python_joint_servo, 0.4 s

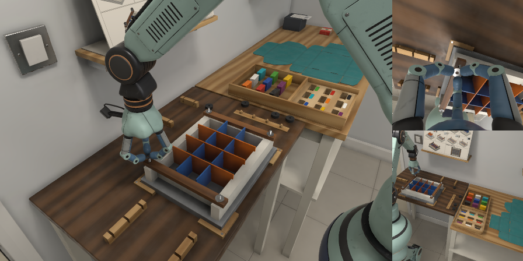R joints -12 28 97 -3 47 116, 496 107 99, 1 0 -100, -21 -98 0, 13, tips 0 -16 133, 12 7 133, -13 7 132. Torso joints 279. Base. Camera 115 436 554, 46 -65 -61, -82 -57 -2
arm.servo_j([-0.210, 0.494, 1.689, -0.044, 0.823, 2.024])
arm.gripper.move(0.013)
arm.move_thumb(0.000, -0.016, 0.133)
arm.move_index(0.012, 0.007, 0.133)
arm.move_middle(-0.013, 0.007, 0.132)
torso.move(0.279)
base.move(0.000, 0.000, 0.000)

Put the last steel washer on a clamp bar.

arm.servo_j([-0.204, 0.473, 1.742, -0.051, 0.737, 2.024])
arm.gripper.move(0.000)
arm.move_thumb(0.000, -0.012, 0.131)
arm.move_index(0.007, 0.003, 0.130)
arm.move_middle(-0.009, 0.006, 0.130)
